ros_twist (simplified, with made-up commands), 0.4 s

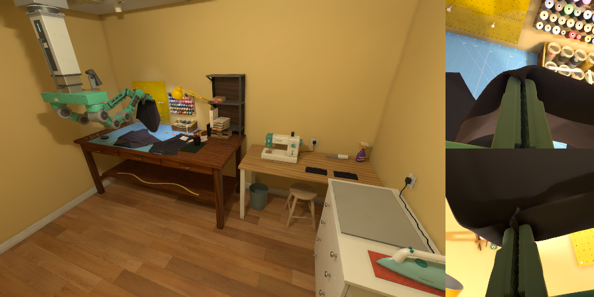R 812 -129 505, 84 0 -54, 0 100 0, 3. L 812 47 505, 84 0 -54, 0 -100 0, 3. Base. Camera -1108 -1843 958, 84 35 -42, 37 -93 -3

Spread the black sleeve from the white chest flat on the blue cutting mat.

right_twist: {linear: {x: 0.000, y: 0.000, z: 0.000}, angular: {x: 0.00, y: 0.00, z: 0.00}}
right_gripper: {position: 0.005}
left_twist: {linear: {x: 0.000, y: 0.000, z: 0.000}, angular: {x: 0.00, y: 0.00, z: 0.00}}
left_gripper: {position: 0.004}
cmd_vel: {linear: {x: 0.161, y: 0.139}, angular: {z: -0.004}}
